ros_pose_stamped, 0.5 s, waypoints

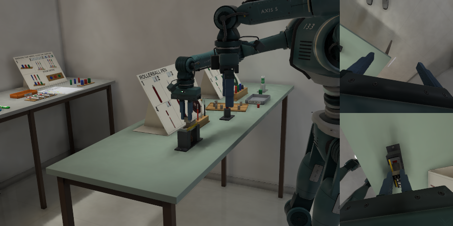R 552 -33 125, 0 0 -100, 91 -41 0, 19. L 419 407 306, 0 0 -100, 0 100 0, 110. Base. Camera 487 1412 543, 9 -96 -27, -100 -8 -4
right_pose: {position: {x: 0.5521, y: -0.0326, z: 0.1251}, orientation: {x: -0.839, y: -0.544, z: -0.001, w: 0.001}}
right_gripper: {position: 0.0188}
left_pose: {position: {x: 0.4188, y: 0.4070, z: 0.3063}, orientation: {x: -0.001, y: 1.000, z: 0.000, w: 0.000}}
left_gripper: {position: 0.1100}
base: {forward: 0.0000, left: 0.0000, turn_left: 0.000}

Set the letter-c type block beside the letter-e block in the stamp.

right_pose: {position: {x: 0.5524, y: -0.0332, z: 0.1127}, orientation: {x: -0.839, y: -0.544, z: -0.001, w: 0.001}}
right_gripper: {position: 0.0000}
base: {forward: -0.0001, left: -0.0002, turn_left: 0.000}
